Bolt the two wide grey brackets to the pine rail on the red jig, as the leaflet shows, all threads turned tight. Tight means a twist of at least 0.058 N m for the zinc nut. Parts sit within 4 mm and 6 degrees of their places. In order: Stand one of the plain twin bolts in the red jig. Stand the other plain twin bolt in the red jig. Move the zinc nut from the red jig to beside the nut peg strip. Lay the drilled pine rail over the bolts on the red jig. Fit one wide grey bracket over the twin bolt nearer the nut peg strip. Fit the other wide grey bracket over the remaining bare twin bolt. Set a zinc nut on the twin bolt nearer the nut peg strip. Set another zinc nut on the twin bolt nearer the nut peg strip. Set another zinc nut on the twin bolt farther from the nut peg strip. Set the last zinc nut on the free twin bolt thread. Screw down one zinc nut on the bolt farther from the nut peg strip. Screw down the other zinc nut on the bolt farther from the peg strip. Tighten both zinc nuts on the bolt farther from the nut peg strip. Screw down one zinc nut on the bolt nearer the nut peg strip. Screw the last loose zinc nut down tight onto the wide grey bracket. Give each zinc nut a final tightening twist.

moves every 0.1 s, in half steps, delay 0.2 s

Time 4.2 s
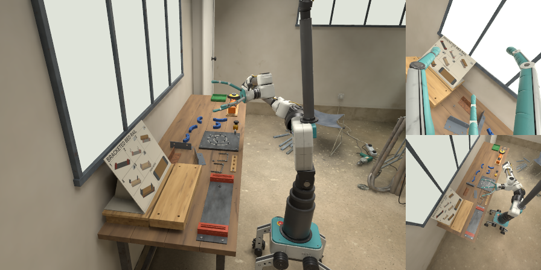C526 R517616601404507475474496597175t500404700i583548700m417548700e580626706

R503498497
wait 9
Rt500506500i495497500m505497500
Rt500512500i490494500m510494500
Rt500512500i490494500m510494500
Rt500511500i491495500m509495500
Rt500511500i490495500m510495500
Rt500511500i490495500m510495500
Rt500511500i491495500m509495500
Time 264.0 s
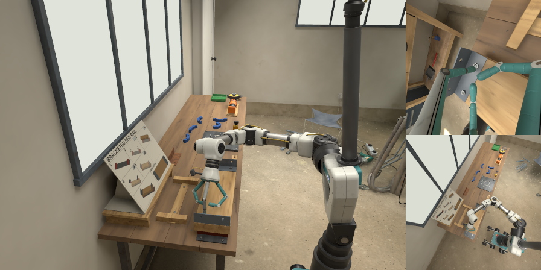C526 R500703478485583446525556579008t500501700i513507646m486508646e561662588

hold
R501496497t500506498e500494500
R500498496t500507497
R501498493t500508497
R501498493t500508497
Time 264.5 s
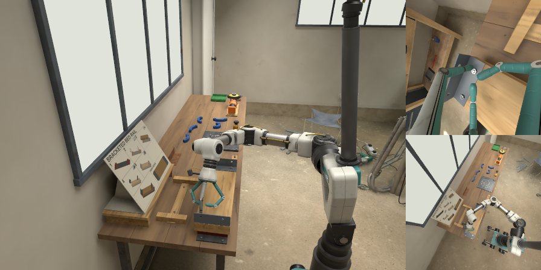C526 R497703478483582446525557579011t500495702i513507646m486508646e560661588

R501498493t500508497
R501496493
R501492493
R500484494t500505498
R504478494
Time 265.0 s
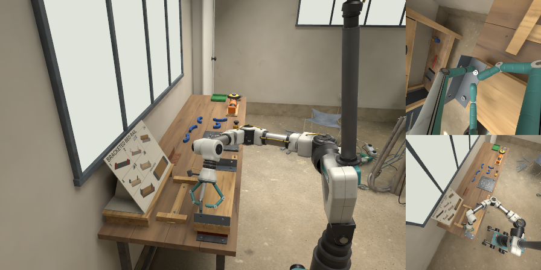C526 R497703477483582446525557579008t500500700i513507646m486508646e560661587

R518480497
R532488500t500501500
R529494501t500497501
Rt500496502
hold
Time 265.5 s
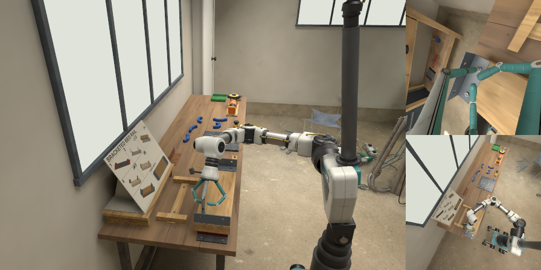C526 R500700477483583446525557579010t500504698i513507646m486508646e560659588

hold
R506508493500516500500
R509518490500530500500
R503520497500530500500
R494512507
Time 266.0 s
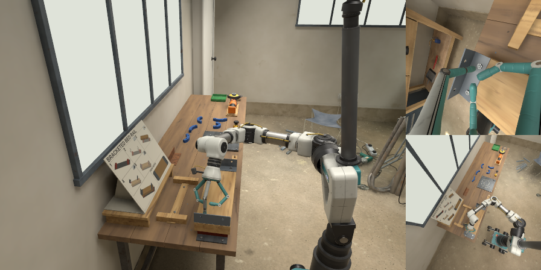C526 R501701476479583448531556576008t500500700i513507646m486508646e561659589

R485506517
R484502519
R484500515t500501499
hold
R490498508t500507497
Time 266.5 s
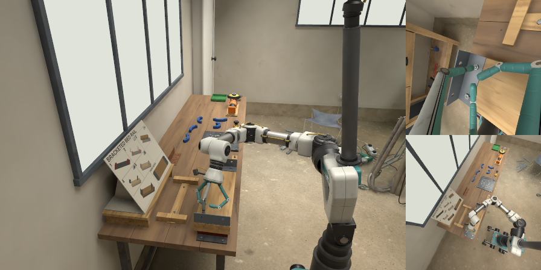C526 R499703478476582449537557574012t500494702i513507646m486508646e562659590

Rt500510496
Rt500512496
Rt500513495
R503498503t500514495
R503498501t500515494
R500494494t500516494
R497492486t500517493
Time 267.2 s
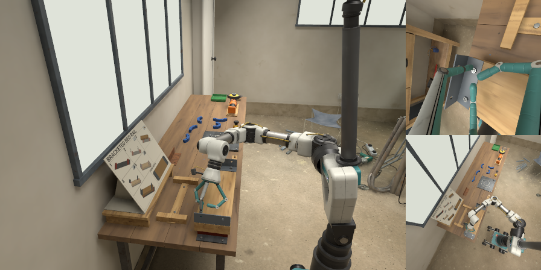C526 R497703478475582449537557574012t500494702i513507646m486508646e562659590

R493490483
R493492483t500513494
R507494484
R521496487t500506497
R534498493
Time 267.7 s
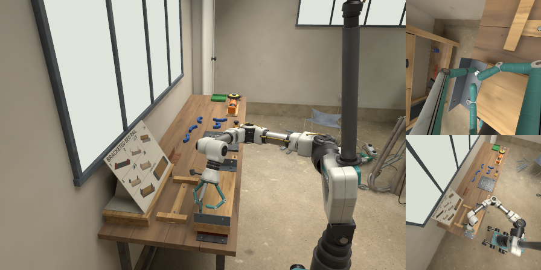C526 R496702475475582449537557574012t500506697i513507646m486508646e559658587

R538500502t500503499
R531500513t500501500
R523498521t500495503
R515496516t500492504
Rt500492503
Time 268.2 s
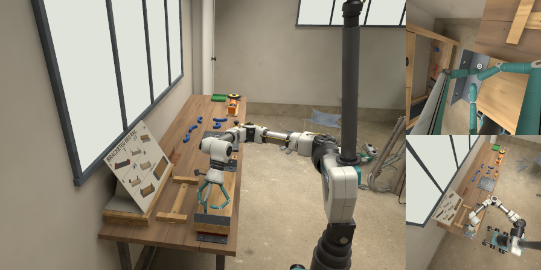C526 R501702476475582449537557574014t500510695i513507646m486508646e561658589

Rt500495502
hold
hold
R496500491
R490500487503500501500
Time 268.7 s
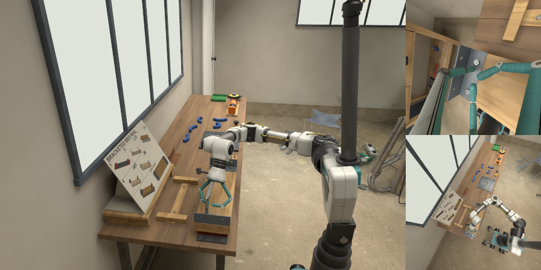C526 R503702478475582449537557574008t500500700i513507646m486508646e562658591

R478502489
R470500499
R470498512500500500500
R476498525
R490500534
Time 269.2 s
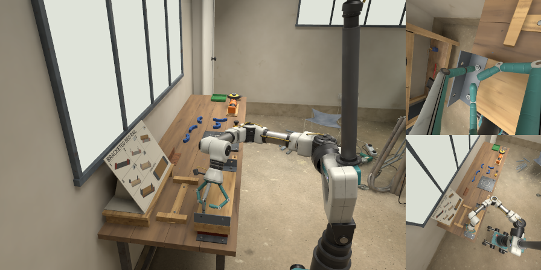C526 R499702477475583450537556574008t500499700i513507646m486508646e561658589

R507500538t500503499e523500532
R526498528t500504498
R538494515
R541494490t500501500
R532498468t500499501
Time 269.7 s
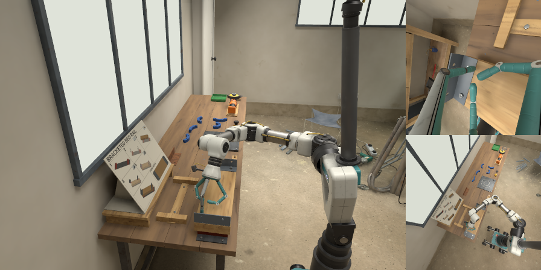C526 R500702484475583450537556574008t500501699i513507646m486508646e564658594

R512502454
R490502454
R474500472
R467498492
R470498512
